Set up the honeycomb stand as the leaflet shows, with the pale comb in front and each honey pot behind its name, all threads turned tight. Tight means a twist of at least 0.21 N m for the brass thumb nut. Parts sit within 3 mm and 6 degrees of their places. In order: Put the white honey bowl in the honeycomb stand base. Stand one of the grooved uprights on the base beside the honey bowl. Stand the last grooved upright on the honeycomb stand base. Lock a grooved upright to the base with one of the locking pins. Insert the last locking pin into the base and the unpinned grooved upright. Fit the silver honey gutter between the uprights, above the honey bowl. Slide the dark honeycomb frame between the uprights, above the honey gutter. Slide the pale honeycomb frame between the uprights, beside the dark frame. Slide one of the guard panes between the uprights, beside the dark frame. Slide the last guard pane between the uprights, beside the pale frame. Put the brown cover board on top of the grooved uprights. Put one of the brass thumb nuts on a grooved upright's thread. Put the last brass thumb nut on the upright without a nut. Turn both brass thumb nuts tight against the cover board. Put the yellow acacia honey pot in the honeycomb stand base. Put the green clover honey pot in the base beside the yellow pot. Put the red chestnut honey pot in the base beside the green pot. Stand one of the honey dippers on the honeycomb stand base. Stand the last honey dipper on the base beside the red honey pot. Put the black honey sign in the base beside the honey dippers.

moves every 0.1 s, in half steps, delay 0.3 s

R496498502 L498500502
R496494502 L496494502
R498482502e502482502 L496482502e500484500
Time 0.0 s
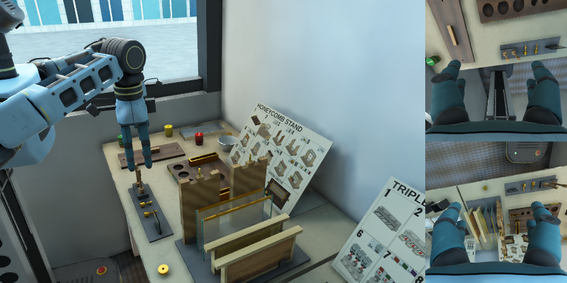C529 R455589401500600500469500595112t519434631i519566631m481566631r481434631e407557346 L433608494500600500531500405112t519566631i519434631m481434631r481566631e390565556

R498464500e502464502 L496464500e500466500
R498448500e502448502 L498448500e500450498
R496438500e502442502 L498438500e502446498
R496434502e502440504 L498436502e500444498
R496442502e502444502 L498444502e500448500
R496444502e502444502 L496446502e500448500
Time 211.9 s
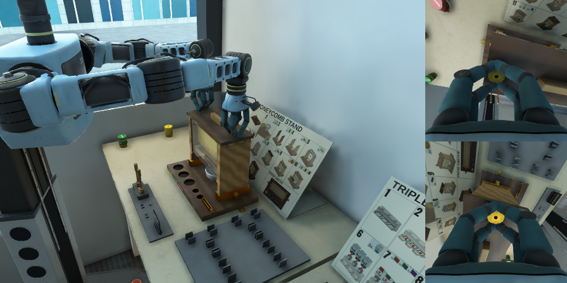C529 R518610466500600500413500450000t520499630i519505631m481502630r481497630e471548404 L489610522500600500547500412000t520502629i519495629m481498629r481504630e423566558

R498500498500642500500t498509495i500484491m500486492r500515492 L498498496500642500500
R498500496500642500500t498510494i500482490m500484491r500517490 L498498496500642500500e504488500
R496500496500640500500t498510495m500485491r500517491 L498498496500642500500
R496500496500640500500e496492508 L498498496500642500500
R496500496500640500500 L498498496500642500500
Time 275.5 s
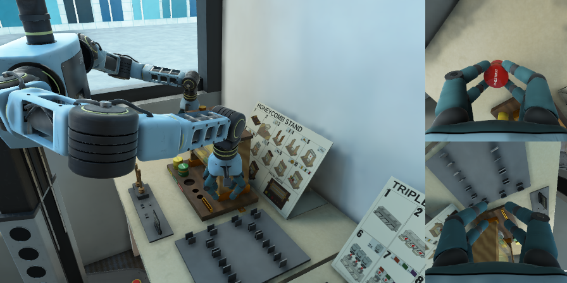C529 R507625409499598518400500496027t518478631i519522631m481522631r481478632e461550341 L467647561491597523596514478017t520516629i519483630m481482630r481520630e398580562

L435502346496566502500
L443498348496586502500
L457490354498600502500
L469484362498606502500
L485476370498608502500
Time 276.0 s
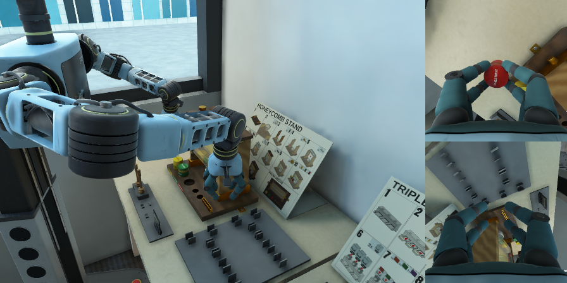C529 R507625409499598518400500496027t518478631i519522631m481522631r481478632e461550341 L452648530498597525584516448017t520516629i519483630m481482630r481520630e394582562

L497470378498608500500
L515462386498608500500
L529458396498608500500
L551456408500606500500t499491497r501476490
L568462422500602500500
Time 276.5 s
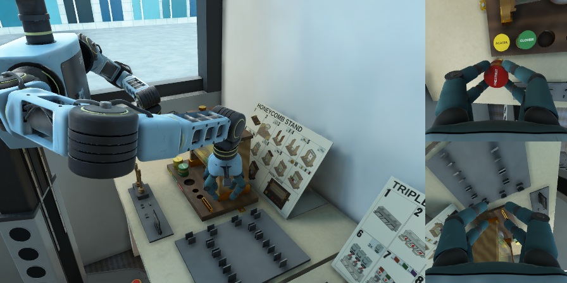C529 R507625409499598518400500496027t518478631i519522631m481522631r481478632e461550341 L450643502515597519521516404017t520516629i519483630m481482630r481520630e401590556

L582478441500596500500
L586502459498588500500
L582534481498582500500
L572566494498578500500e510500496
L552594504498572498500
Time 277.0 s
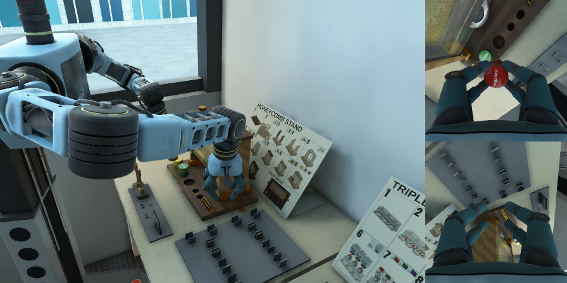C529 R507625408499598518400500496027t518478631i519522631m481522631r481478632e461550341 L463637486523597506455517412018t519517629i519483630m481482630r481520630e413591551

L532608508498564498500
L514598508498542498500
L504574506498522498500
L498544504
hold
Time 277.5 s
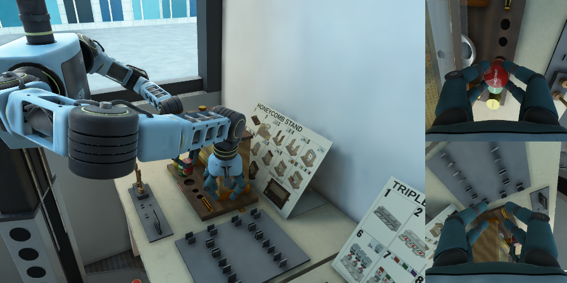C529 R507625408499598518400500496027t518478631i519522631m481522631r481478632e461550341 L476655485522597492414516451018t519517629i519483630m481482630r481519630e416592548

hold
hold
hold
hold
hold
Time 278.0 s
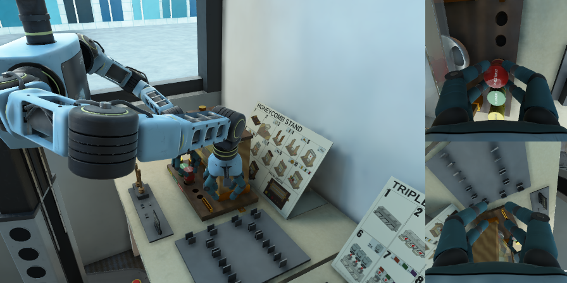C529 R507625408499598518400500496027t518478631i519522631m481522631r481478632e461550341 L476661485523597491413516454018t519517629i519483630m481482630r481519630e416593548

hold
L500500500
hold
Li501518493m501520492r501477490
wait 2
L498498502502500506500
L498500502504500510500
hold
L498504500
L498506500500500502500
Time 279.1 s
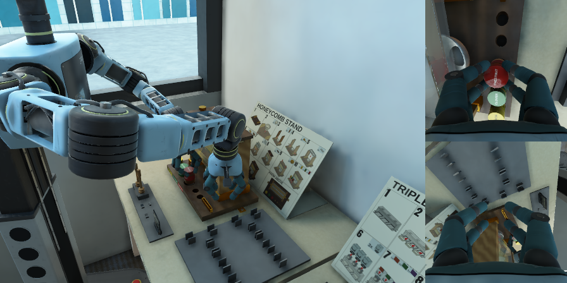C529 R507625408499598518400500496027t518478631i519522631m481522631r481478632e461550341 L476661485522597491413515454018t519517629i519483630m481482630r481520630e416593548

L498510500
L498510500
L498512500
L498512500
L498514500
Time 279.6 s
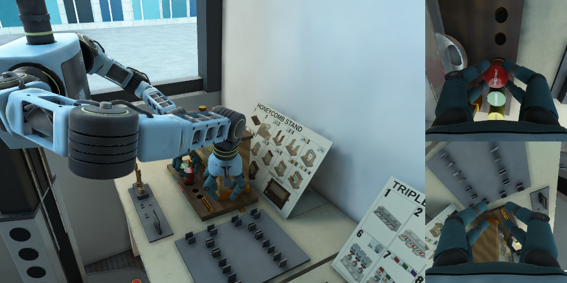C529 R507625408499598518400500496027t518478631i519522631m481522631r481478632e461550341 L476663485517598492412512454018t519517629i519483630m481482630r481520630e417594546

L498512500
L496510500
hold
hold
Li501518493m501520491r501476489
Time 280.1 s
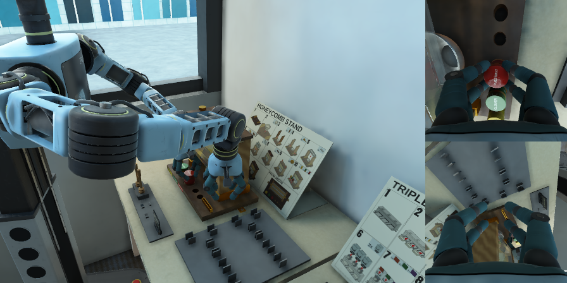C529 R507625408499598518400500496027t518478631i519522631m481522631r481478632e461550341 L476666485517598492412512454018t519517629i519483630m481482630r481520630e417595545

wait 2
R480498514498490500500 L498502500t499496499i501509497m501510497r501488496
R458496532498478500500 Lt500499500i500499500m500500501r500501500
R428498558496458500500 Lt500502500i500498500m500498500r500502500
R406502577496438498500 L498500502t500504500i500496500m500496500r500504500
R391508591494418498500e532494550 L496484504t500504500
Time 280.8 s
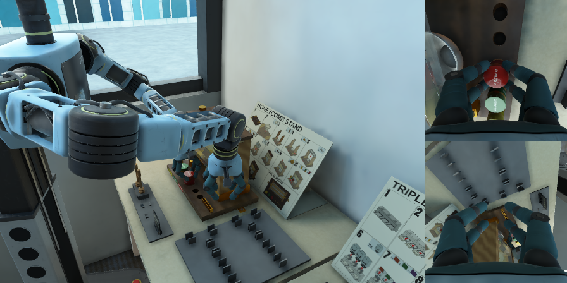C529 R507625409499598518400500495027t518478631i519522631m481522631r481478632e461550341 L476666485518598492412512454018t519517629i519483630m481482630r481520630e417595546

R385512595494404498500e538496566 L488464508
R385512593494396498500e540498576 L468452524500500502500
R387514589496394496500e539504584 L446452544502500504500
R393512585496394496500e537502596 L426448568504500508500t500501500i500498500m500499500r500501500
R397514583498394494500 L413442587504500510500t499498501i500503501m500503500r500496500
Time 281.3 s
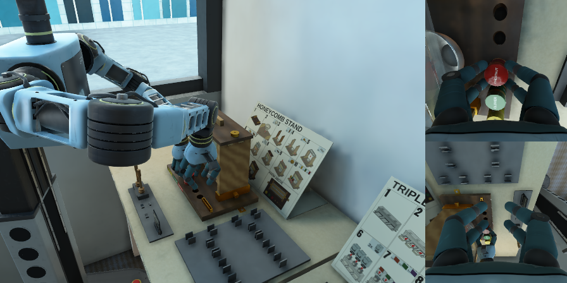C529 R488626425494599512414500450027t518478631i519522631m481522631r481478632e466549349 L476664486518598492412512454027t519522629i519478630m481478630r481524631e417594547

R397516581498394494500 L413432599506500514500i500503501
R399516581500392494500 L421422604506500516500m500503501
R397518581502394494500 L445412606508500516500t500497501i500503501m500503501r500496501
R395518583502394494500 L469406606508500516500t500499500i500503499m500502499r500497499
R389522585504394494500 L501408604506498516500t500493498i500511496m500511496r500489496
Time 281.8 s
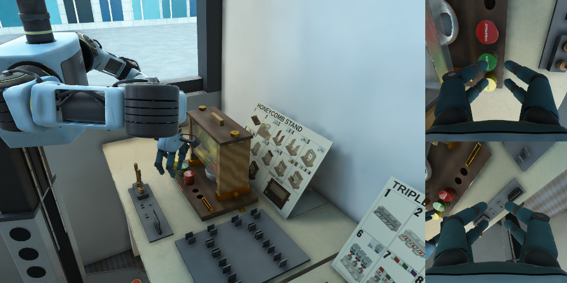C529 R463630445492600501484499401027t518478631i519522631m481522631r481478632e474551375 L459651503512599495412508454024t519520630i519480631m481479630r481521631e401577562

R385524587504396494500 L527414602504498514500t500498499i500504499m500504499r500496499
R387530587506406496500 L547432600504498510500t500495499i500509498m500509498r500492498
R395534581506420496500 L551448596t500501501i500499501m500499501r500501501
R416536563506442498500 L539464582t500503502i500494502m500495502r500505502
R442534542506462498500 L522474562i500493502
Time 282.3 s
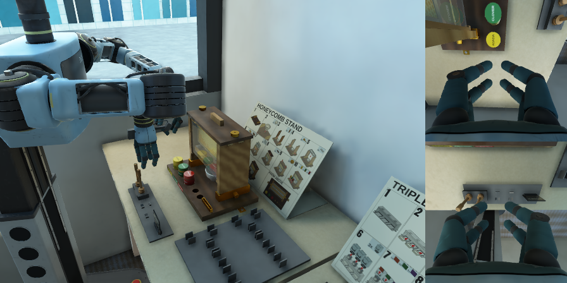C529 R442634462497600497553499415027t518478631i519522631m481522631r481478632e473554398 L456633523503600499411502454012t519515630i519487629m481487629r481514629e393564567

R470522520504480500500 L508484536
R488512506
hold
R500500498
hold
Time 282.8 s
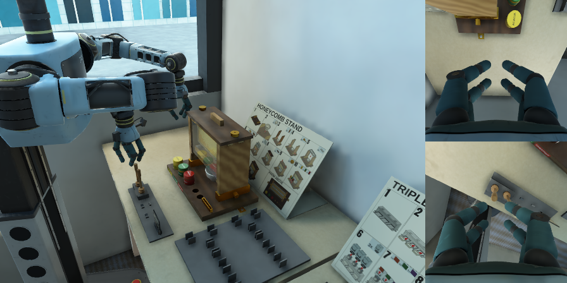C529 R425642475500600499584500446027t518478631i519522631m481522631r481478632e466560417 L463626540500600500411500453018t519518631i519483631m481483631r481517631e392561568

hold
hold
L496498496
hold
L498498496
hold
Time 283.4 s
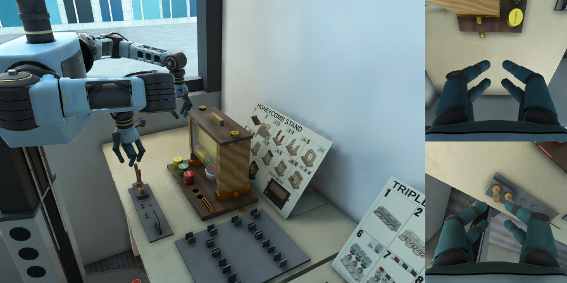C529 R425642475500600500584500446027t518478631i519522631m481522631r481478632e466560416 L463625541500600500412500453019t519518631i519483631m481483631r481518631e392561568

hold
R498520498
R498538498e494528504
R498552498e492548500
R498548498t500505500i500495500m500495500r500506500e494556492
R500536498e496544490
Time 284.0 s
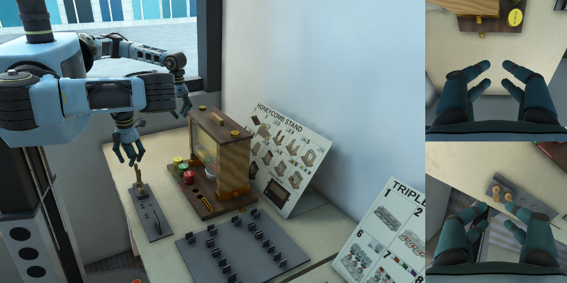C529 R425643475500600500584500446027t518478631i519522631m481522631r481478632e466560416 L463625540500600500412500453019t519518631i519483631m481483631r481518631e392561568

R500520498502500498500t500505500m500495500r500506500
R498508498t500505500i500496500m500495500r500506499
Rt500505500i500496500m500495500r500506499
Rt500505500i500496500m500495500r500506500
Rt500504500i500496500m500495500r500504500
